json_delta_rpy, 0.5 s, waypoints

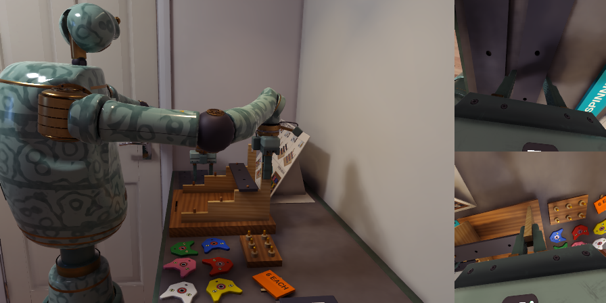R 557 -102 188, 0 0 -100, -14 -99 0, 12. L 453 385 22, 0 1 -100, 99 -13 0, 54. Base. Camera 202 -1038 504, 24 94 -24, 97 -24 2

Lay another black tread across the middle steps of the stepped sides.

{"right": {"position": {"x": 0.3, "y": 0.6, "z": -3.5}, "rotation": {"roll": 0.1, "pitch": 0.3, "yaw": 0.0}, "grip": 0.00}, "left": {"position": {"x": 1.7, "y": -2.3, "z": 71.6}, "rotation": {"roll": 0.0, "pitch": 0.0, "yaw": -0.2}, "grip": 0.40}, "base": {"forward": -0.1, "left": 0.0, "turn_left": 0.0}}
